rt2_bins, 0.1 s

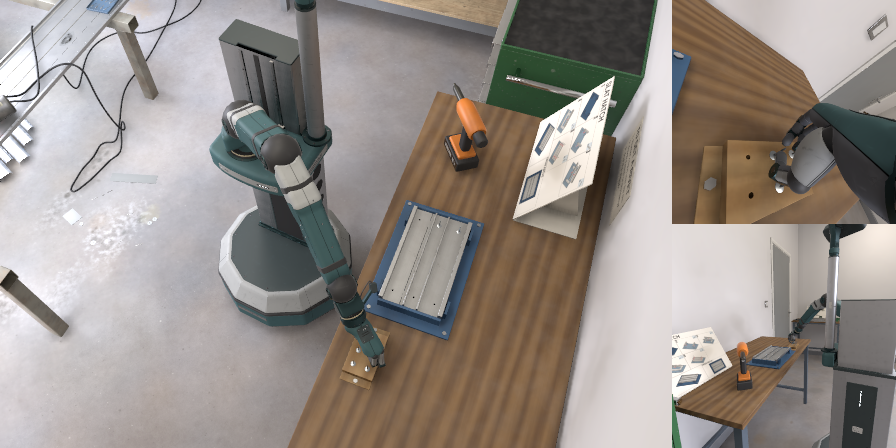R 446 610 34, 5 7 -100, 55 83 8, 5, tips 18 33 106, 18 61 107, 7 44 74. Base. Camera 932 812 1542, -45 -27 -85, -47 88 -3

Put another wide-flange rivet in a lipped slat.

0 128 128 128 128 128 128 251 128 131 128 128 125 128 128 128 128 128 128 128
